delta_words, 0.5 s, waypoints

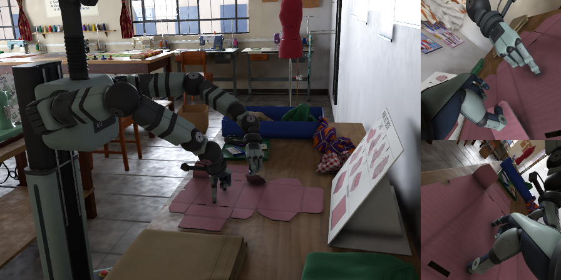R 9 566 1243, 2 100 1, 36 -2 93, 61, tips 13 -12 102, 13 86 105, 5 37 63, -8 34 56. L 119 532 1292, 2 96 -29, -4 29 96, 28, tips 14 -12 90, 13 -69 92, 5 -36 63, -9 -34 56. Base. Camera 577, -1 29 96, 100 4 0

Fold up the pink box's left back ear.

R left 3 down 12 near 2 tipleft 1 close 14t497507502i501489502m500500500r500500500 L left 4 down 33 near 18 tipaway 9 open 2t499502500m500500500r501501501 B500500500
